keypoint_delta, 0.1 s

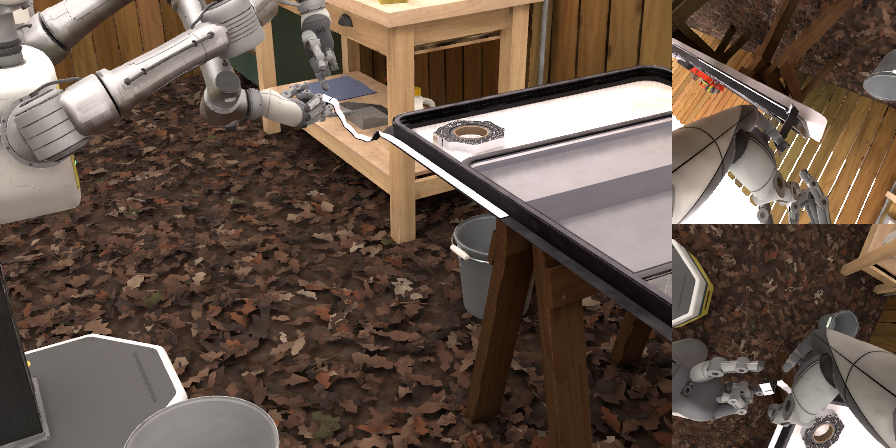R -58 535 1763, 20 58 -79, 6 80 60, 35, tips 13 15 134, 16 86 135, 7 47 80, -11 44 71. L -74 575 1732, 60 -13 79, -76 -40 51, 39, tips 12 -13 133, 16 -89 136, 7 -47 80, -11 -43 71. Camera 1472, -2 46 89, 100 5 0

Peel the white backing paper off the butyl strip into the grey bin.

R499501499501504502501497497t500501500i500499500m500500501r499500500 L500500500496498502503502498t500500500m500500500r500500500
